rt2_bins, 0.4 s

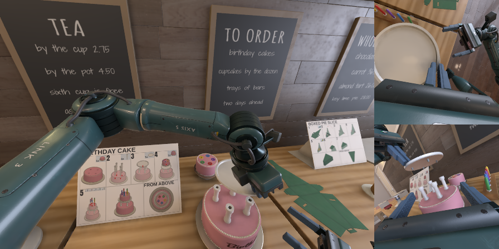R 394 -243 159, 57 80 17, 82 -54 -20, 110. L 389 -125 278, 18 -37 -91, -90 -44 0, 6. Base. Camera 120 17 575, 90 17 -40, 19 -98 0

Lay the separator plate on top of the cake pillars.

0 128 128 128 128 128 128 0 123 140 109 131 114 119 255 128 128 128
